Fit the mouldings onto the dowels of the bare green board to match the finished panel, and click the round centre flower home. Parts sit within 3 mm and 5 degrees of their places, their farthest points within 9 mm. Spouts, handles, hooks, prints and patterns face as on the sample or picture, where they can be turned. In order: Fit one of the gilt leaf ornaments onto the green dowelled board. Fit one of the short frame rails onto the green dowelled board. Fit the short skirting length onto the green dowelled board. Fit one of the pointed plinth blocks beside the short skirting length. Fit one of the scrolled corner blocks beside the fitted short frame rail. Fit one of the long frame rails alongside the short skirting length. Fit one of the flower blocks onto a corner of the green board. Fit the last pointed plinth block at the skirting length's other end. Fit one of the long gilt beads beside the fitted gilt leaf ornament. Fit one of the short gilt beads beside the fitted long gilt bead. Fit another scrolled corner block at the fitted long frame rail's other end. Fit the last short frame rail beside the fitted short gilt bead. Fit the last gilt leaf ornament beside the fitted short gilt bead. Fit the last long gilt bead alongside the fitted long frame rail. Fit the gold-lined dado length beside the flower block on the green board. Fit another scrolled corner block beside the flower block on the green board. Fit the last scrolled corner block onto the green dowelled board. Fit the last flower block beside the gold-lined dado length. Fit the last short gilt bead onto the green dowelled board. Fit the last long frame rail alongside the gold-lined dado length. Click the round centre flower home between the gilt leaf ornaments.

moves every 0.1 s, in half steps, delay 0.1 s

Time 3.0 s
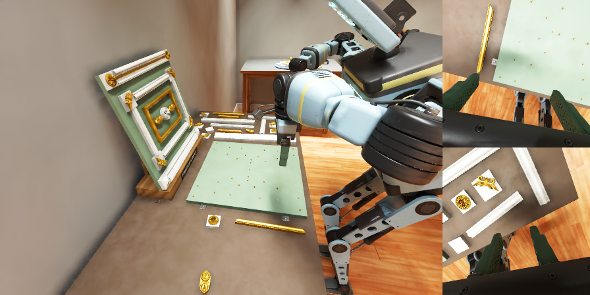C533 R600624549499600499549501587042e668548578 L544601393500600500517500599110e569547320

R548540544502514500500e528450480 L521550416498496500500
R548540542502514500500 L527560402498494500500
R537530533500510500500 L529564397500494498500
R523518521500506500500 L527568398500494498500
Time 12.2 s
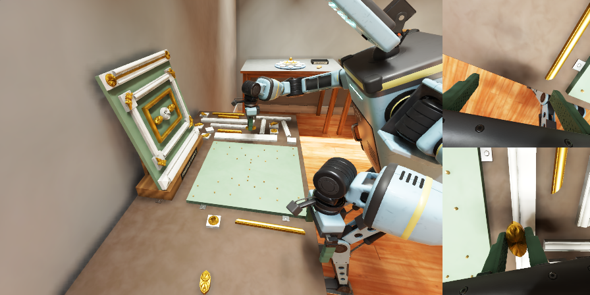C533 R532637505498600501491499600027e598597548 L558634342500600501505499600110e617574293

R490498398498430500500
R492500396498428500500e460488445
R490502398500428500500e460484441
R490504396500428500500
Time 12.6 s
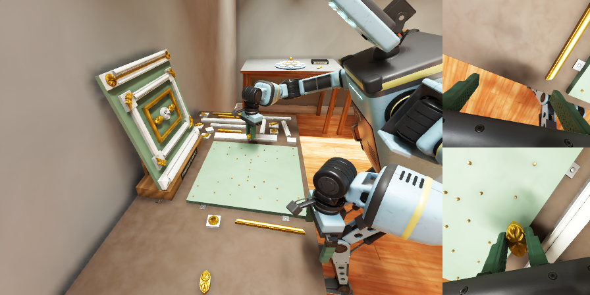C533 R531637483498600500441499581027e590596536 L558634342500600500505500600110e617574293

R490506398498428500500
R493510404498434500500
R493514418500442502500
R493518434500454502500
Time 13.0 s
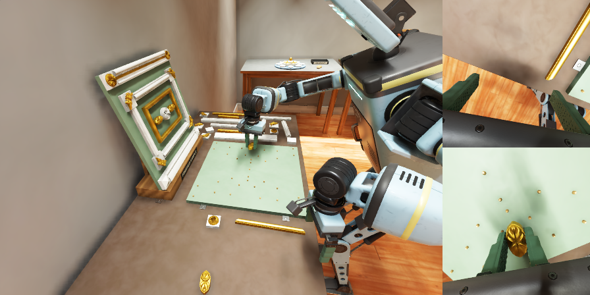C533 R529638461499600500409499541027e582594520 L558634342500600501505499600110e617574293

R496522452498466500500
R498524470498478500500
R500524488
R500518498
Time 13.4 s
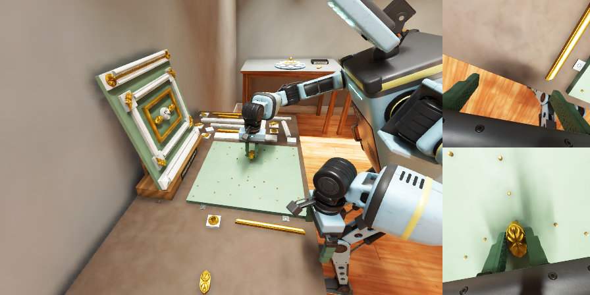C533 R528643452498600500402499519027e580594511 L558634342500600501505499600110e617574293

R500510502
hold
hold
hold
R498500500502498500500
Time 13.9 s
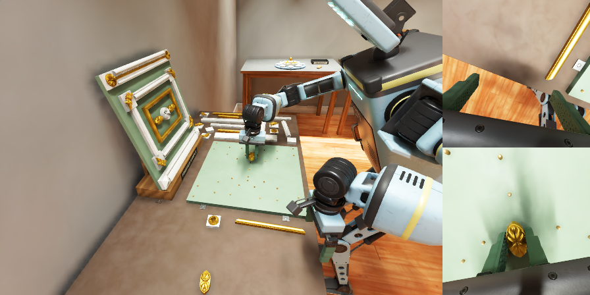C533 R528645452498600499402498519027e581595511 L558634342500600501505499600110e617574293

R494500501
R494502499502498500500
R498506498500498500500
R500510500
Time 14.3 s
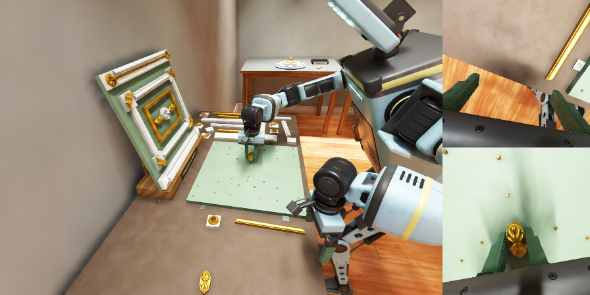C533 R527645452499600501402498518027e580595510 L558634342500600501505499600110e617574293

R500512502
R500512500
R500512500
R500510500
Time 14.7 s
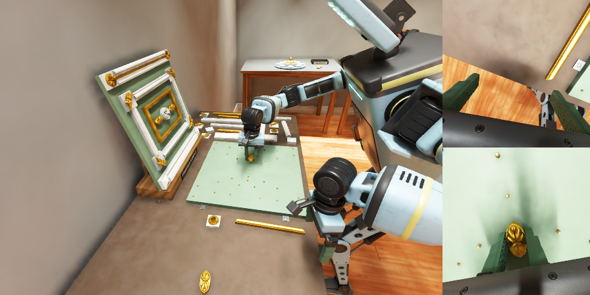C533 R528648452499600500402498518027e581596510 L558634342500600501505499600110e617574293

R500510500
R500510500
R500508498
R500508500
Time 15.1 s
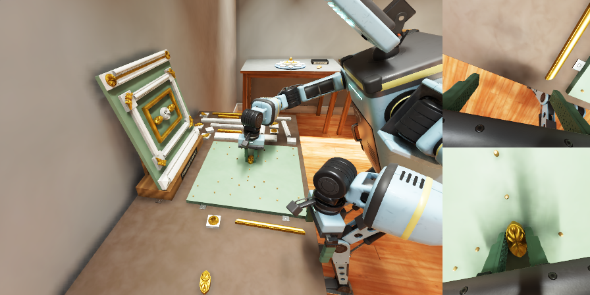C533 R528650452498600500402498518027e581597509 L558634342500600501505499600110e617574293

R500512500
R500516500
R500516500
hold
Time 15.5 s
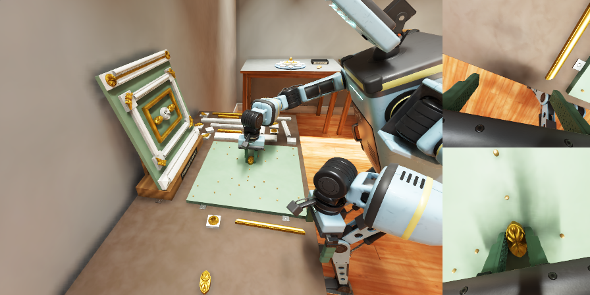C533 R528651452498600500402498518027e581597509 L558634342500600501505499600110e617574293

hold
R498506500500500500500
R498502500500500500519
R498500500
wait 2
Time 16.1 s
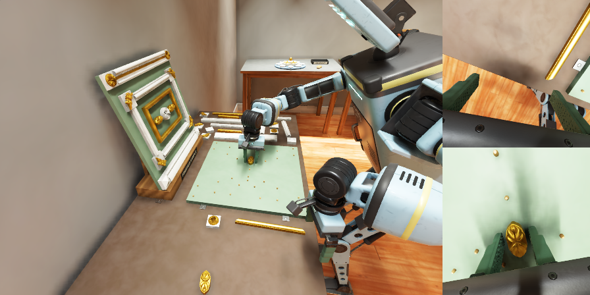C533 R527651452498600501402498518045e581597509 L558634342500600501505499600110e617574293

R500498500
R500488500
R500476500e495482505
R500466500
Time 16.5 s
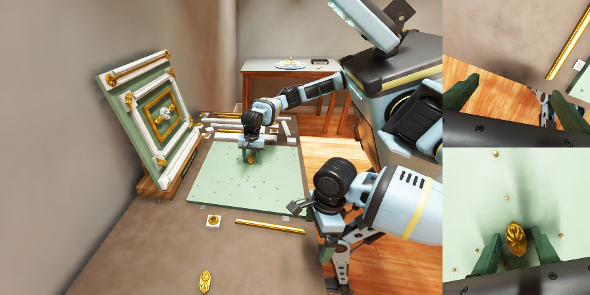C533 R527651452498600500402498518046e581597509 L558634342500600501505499600110e617574293

R502460502500500500497
R510460513
R520462528
R534470546500498500500
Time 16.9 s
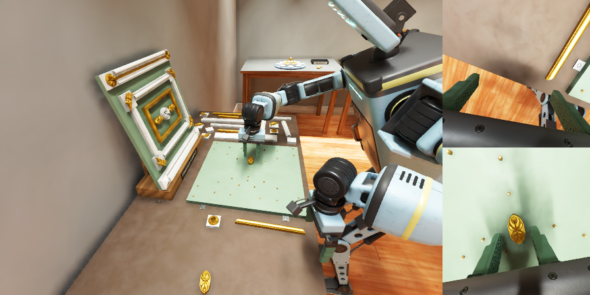C533 R528642453498600501402498518043e580593512 L558634342500600501505499600110e617574293

R549478562
R561484577500496498500
R566488586
R569490592502496500500e552502600
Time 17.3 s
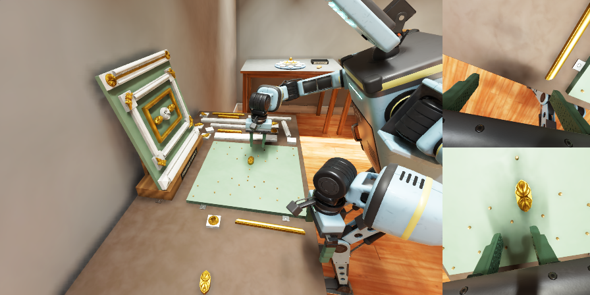C533 R538637466498600500401498516043e585594528 L558634342500600501505499600110e617574293

R571494593502496500500e559498597
R573496593500496498500e569498594
R573498591500496498500
R571502591500496498500
